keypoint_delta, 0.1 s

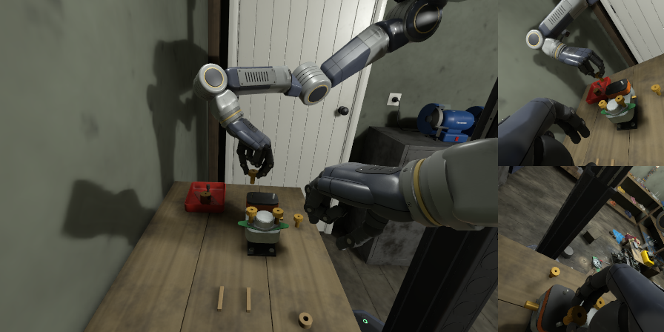R 26 257 571, -1 100 0, 97 1 -23, 17, tips 15 31 124, 23 63 125, 6 64 125, -10 43 56, -22 42 51. L 127 204 277, -16 95 26, 51 31 -81, 32, tips 15 -23 124, 24 -70 126, 7 -70 125, -10 -40 66, -21 -39 60. Base. Camera 430, 2 39 92, 100 -6 0

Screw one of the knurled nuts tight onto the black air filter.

R500510495515500493487500504t501515495i499491497m500492497r500499500l501499501 L500500500502501497498499504t500500500i500500500m500500500r500500499l501500500 B500500500
